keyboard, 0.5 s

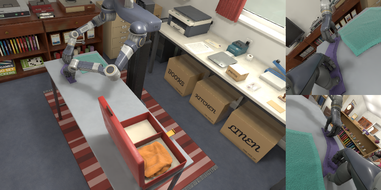R -496 1101 1509, -3 99 -14, -19 -14 -97, 37, tips 15 22 124, 21 74 125, 4 74 125, -12 71 121, -28 73 109. L -433 1101 1312, -4 100 4, 63 6 -78, 28, tips 15 -25 124, 21 -68 125, 4 -68 125, -13 -63 122, -28 -65 109. Base. Camera 1120, 9 68 73, 99 -13 0

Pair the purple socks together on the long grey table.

R> a2 f1 s5 k1 x20 thumb 0 7 -1 index 0 -6 0 middle 0 -5 0 ring 0 -4 0 little 0 -5 0
